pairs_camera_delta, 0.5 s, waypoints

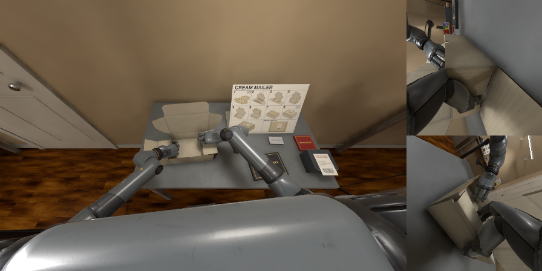R 28 30 797, -19 9 98, -98 8 -20, 64, tips 16 7 124, 27 87 125, 6 87 124, -16 88 120. L -180 71 807, -10 -24 96, -99 8 -9, 0, tips 17 -37 123, 24 -52 125, 6 -50 124, -13 -48 120. Base. Head -6 58. Camera 1524, 0 -53 -85

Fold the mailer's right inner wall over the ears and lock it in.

R: position x=+9 y=+6 z=+12 rotation rx=+0.2 ry=+5.4 rz=-0.5 grip=-22 thumb thumb_x=+2 thumb_y=+16 thumb_z=-1 index index_x=-1 index_y=-10 index_z=+0 middle middle_x=+0 middle_y=-8 middle_z=+0 ring ring_x=+0 ring_y=-4 ring_z=+0 | L: position x=-2 y=+5 z=+6 rotation rx=+0.8 ry=+0.4 rz=+0.4 grip=+1 thumb thumb_x=+3 thumb_y=-27 thumb_z=-12 index index_x=-1 index_y=+17 index_z=-8 middle middle_x=+0 middle_y=+5 middle_z=-2 ring ring_x=+0 ring_y=+2 ring_z=-1 | base forward=+0 left=+0 turn_left=+0.0
